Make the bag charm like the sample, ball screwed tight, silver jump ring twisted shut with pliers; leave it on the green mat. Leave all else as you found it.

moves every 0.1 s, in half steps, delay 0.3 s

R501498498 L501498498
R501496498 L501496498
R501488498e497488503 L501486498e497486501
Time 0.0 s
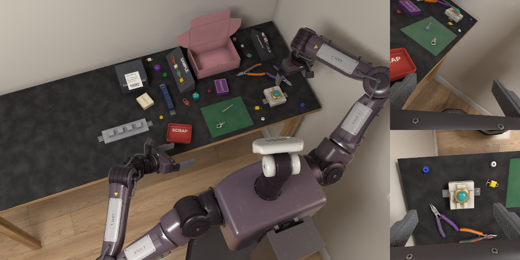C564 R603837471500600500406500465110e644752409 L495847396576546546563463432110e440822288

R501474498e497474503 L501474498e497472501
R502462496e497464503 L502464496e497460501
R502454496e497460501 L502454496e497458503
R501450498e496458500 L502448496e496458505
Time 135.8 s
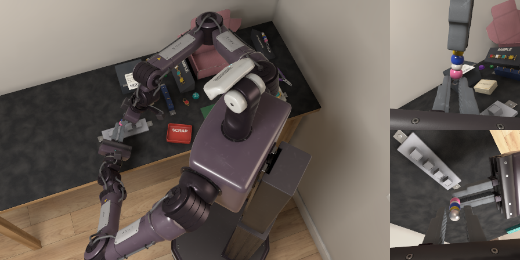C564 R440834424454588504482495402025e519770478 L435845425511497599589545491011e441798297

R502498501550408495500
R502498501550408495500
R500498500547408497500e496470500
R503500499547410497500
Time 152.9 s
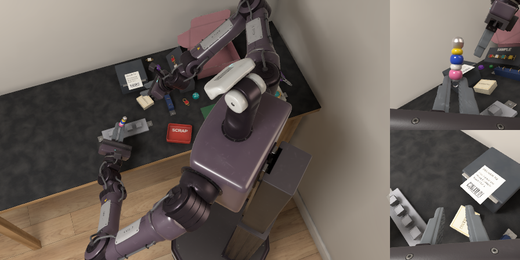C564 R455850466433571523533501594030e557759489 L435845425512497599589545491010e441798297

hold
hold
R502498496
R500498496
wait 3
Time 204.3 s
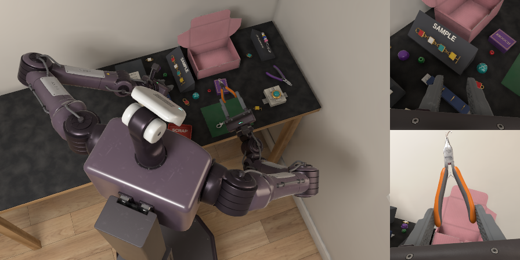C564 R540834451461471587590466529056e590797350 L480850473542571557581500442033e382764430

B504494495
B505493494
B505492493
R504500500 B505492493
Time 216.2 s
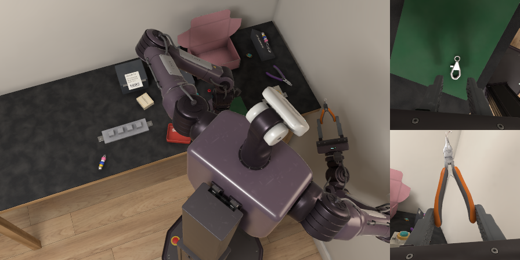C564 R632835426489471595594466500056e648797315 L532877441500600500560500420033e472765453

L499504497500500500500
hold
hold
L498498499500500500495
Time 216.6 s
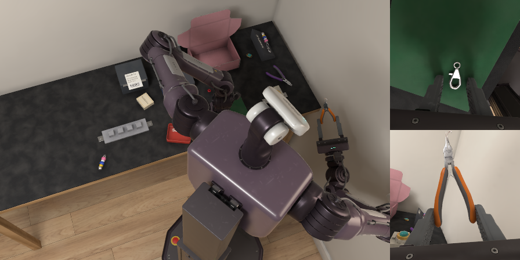C564 R632835426489471595594466500056e648797315 L532882441500600500560500420033e474767454

hold
hold
L501498498500500500495
L501498498500500500495
L499498497500500500495
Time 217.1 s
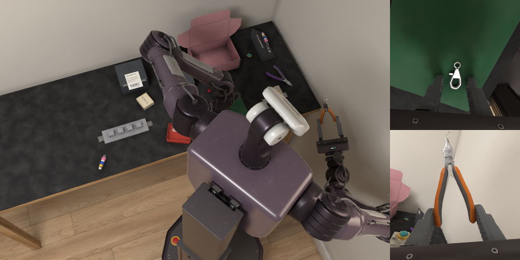C564 R632835426489471595594466500056e648797315 L532882441500600500560500420028e474767454

L499498497500500500495
L499500497500500500495
L499500497500500500495
hold
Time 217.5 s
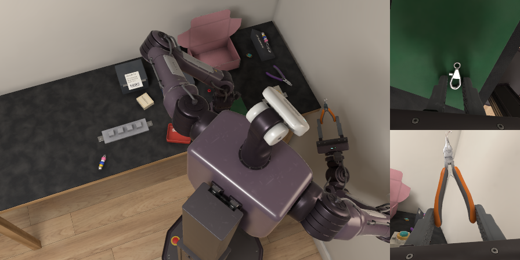C564 R632835426489471595594466500056e648797315 L532881441500600500560500420021e474767454

L499498497500500500495
hold
hold
L502474501
L507452503503500499500
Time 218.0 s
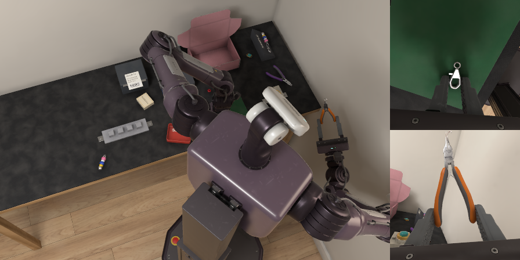C564 R632835426489471595594466500056e648797315 L532882441500600500560500420017e474767454

L528450512509500489500
L549456523515500480500e490484498
L564460532519500476500e497486501
L572462535520500474500
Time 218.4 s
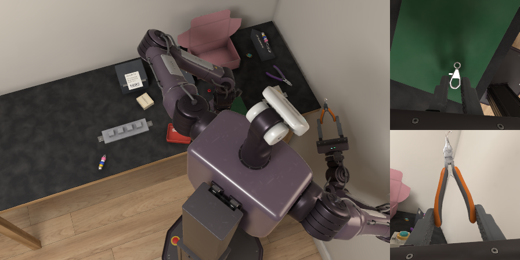C564 R632835426489471595594466500056e648797315 L535874443504600503560500420017e471764453

L572464535521498472500
L572464535521498472500
L572462535521500472500
L570462535521500472500
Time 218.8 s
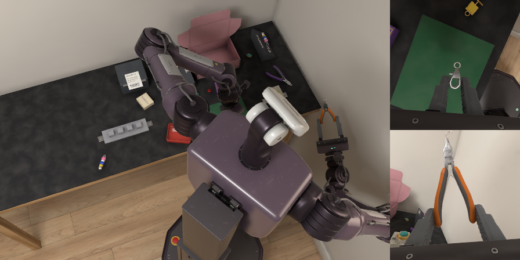C564 R632835426489471595594466501056e648797315 L548866450520597515560500420017e470762453

L568462534521500472500
L564464532520500474500
L558468527517500477500e515502506
L549472523513500480500e517498507
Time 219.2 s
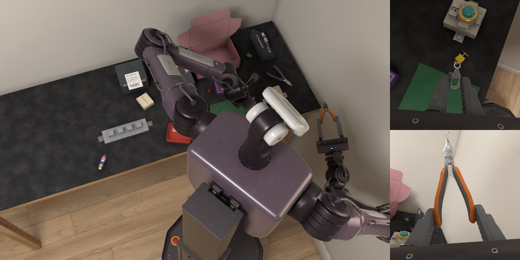C564 R632835426489471595594466500056e648797315 L566857459542585532561500420017e470763453

L540476519512500483500e514506504
L531480514510500487500e511506505
L517488505
hold
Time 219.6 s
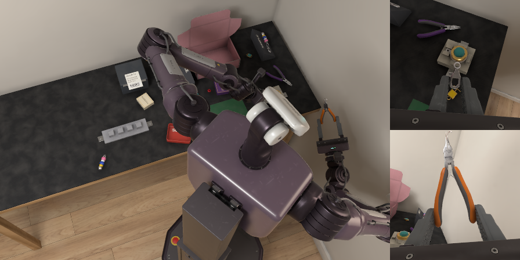C564 R632835426489471595594466500056e648797315 L577852465553575540561500421017e472763454

L499498497501500498500
hold
hold
hold
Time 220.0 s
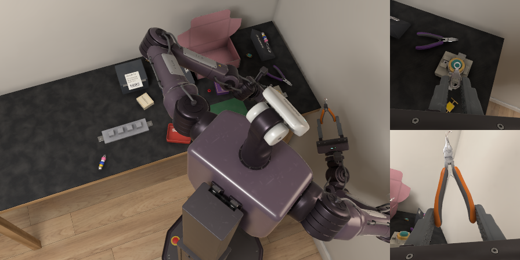C564 R632835426489471595594466501056e648797315 L580850466556571543561500420017e473764454

hold
B500499503
B500498512
B501497526
B501496539
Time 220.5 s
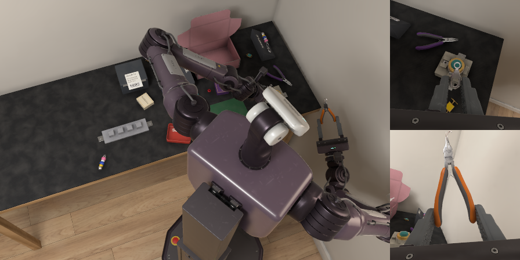C564 R632835426489471595594466501056e648797315 L580850466557571543561500420017e473764454

B501495551
B501494560
B502493566
B502492570
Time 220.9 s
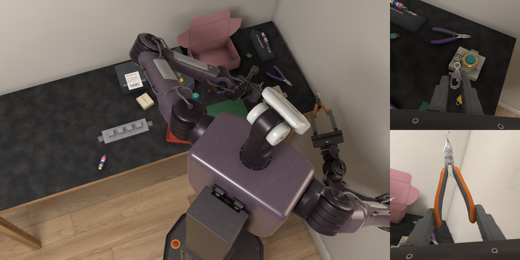C564 R625835434480471594594466509056e651797323 L569850469552571548568500426017e466764449

B502492572
B501492572
B501493568
B501494562
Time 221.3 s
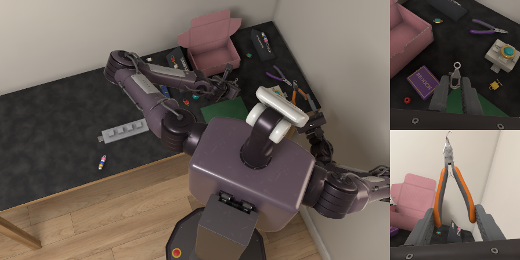C564 R601835452459471586589466531056e653797352 L540850473540571559583500445017e442764426

B502494554
B501495543
B501497531
B500498517
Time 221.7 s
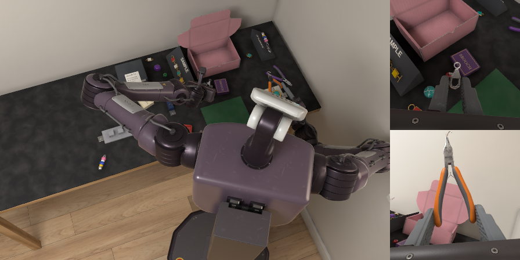C564 R582835461444471578582466546056e651797369 L517850470529570565592499460017e431764410

hold
B500500501
B500500502
B500500505
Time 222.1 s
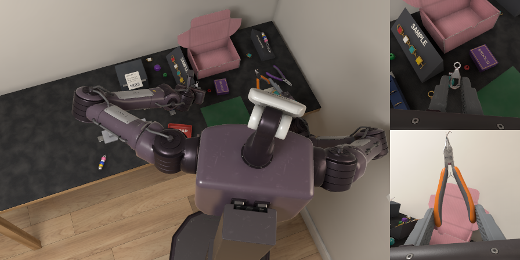C564 R573835464438471573578466553056e649797380 L508850468523571567595499468017e425764399

B500499506
B500499508
B500499509
B501499511
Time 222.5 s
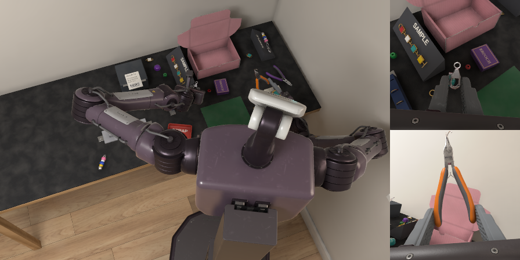C564 R571835464437471572577466554056e648797382 L506850468522571567595500469017e425764397

B501499512
B500499513
B500498514
B500498515
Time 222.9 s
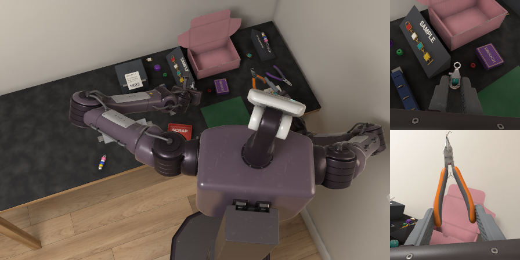C564 R568835465435471570576466556056e647797384 L503850467520571568596500472017e424764395

B500498516
B500498516
B501498516
B501499517
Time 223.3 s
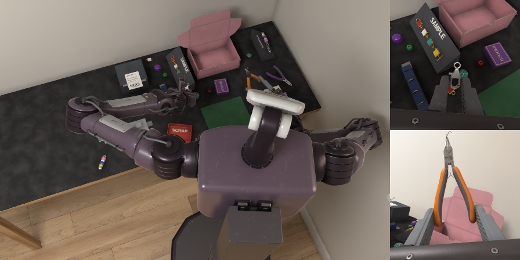C564 R563835466432471567573466559056e646797389 L498850465517571569597500476017e422764389

B500499517
B500498517
B500498517
B500498517
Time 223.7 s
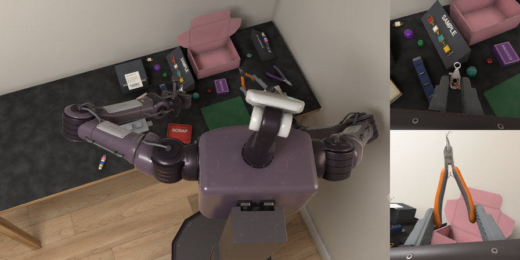C564 R556835468428471563570466564056e643797396 L491850463513571570598500482017e419764382

B500498516
B501498515
B501499514
B500499513
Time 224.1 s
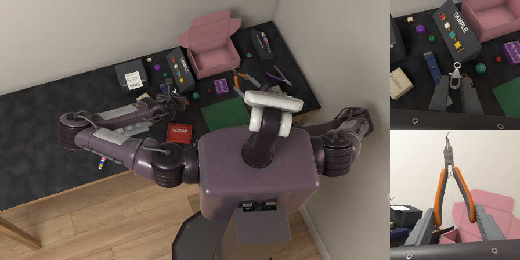C564 R550835468425471560567466567056e641797400 L486850460510571570599500486017e418764377

B500499512
B500499511
B500499510
B500499508
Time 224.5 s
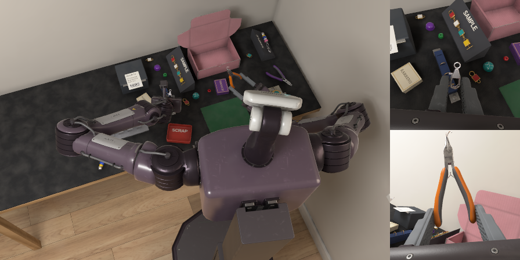C564 R544835469423471556563466570056e638797405 L480850457507571571600500491017e417764370

B500499506
B500499505
B500499504
hold
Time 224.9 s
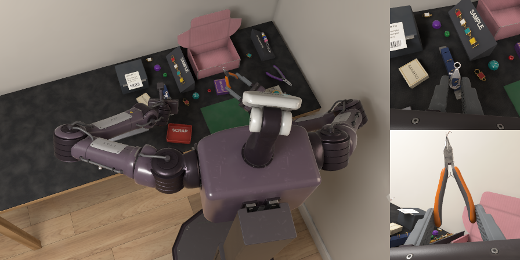C564 R542835468421471554562466571056e637797407 L478850456505571571600500493017e416764367

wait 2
B500500501
B500500502
B500500503
B500500503
